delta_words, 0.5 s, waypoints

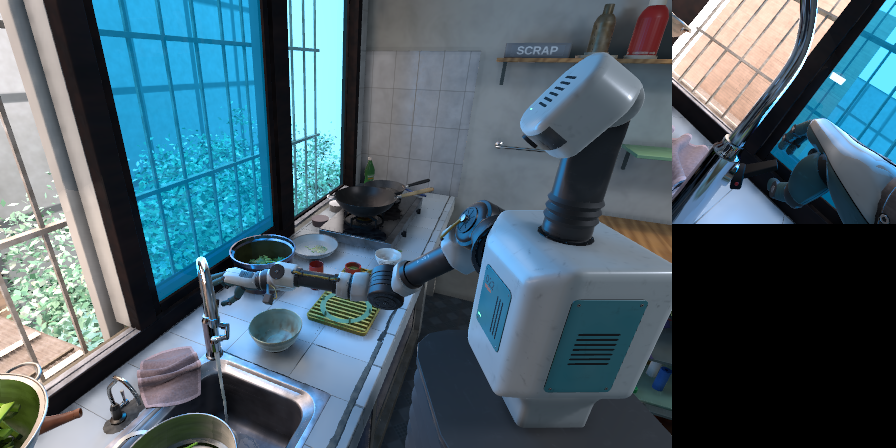R -353 660 916, -70 72 3, -72 -70 2, 44, tips 16 20 124, 23 79 125, 6 79 125, -10 41 66, -22 39 60. Base. Camera 819, 1 41 91, 100 -2 0

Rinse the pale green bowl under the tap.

R right 77 up 10 near 11 cw 4 tipright 1 open 2t499495500i500498500m500498500r500500500l500500500 B500500500
